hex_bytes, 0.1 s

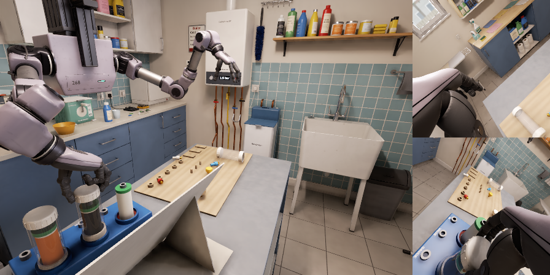R -300 310 462, 1 100 0, 60 -1 80, 52, tips 15 10 124, 23 77 126, 5 77 125, -11 40 66, -27 38 59. L 98 73 1109, 0 100 0, -82 0 57, 96, tips 15 12 123, 26 -105 124, 5 -106 125, -16 -106 122, -40 -102 103. Base. Camera 496, 0 33 94, 100 -1 0

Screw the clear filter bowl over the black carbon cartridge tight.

80080080080B80682AA2D8078477ED8007DE7F48007E37F4800800800800800800800800800800800800000800800800800800800800800800800800800800800800800800800
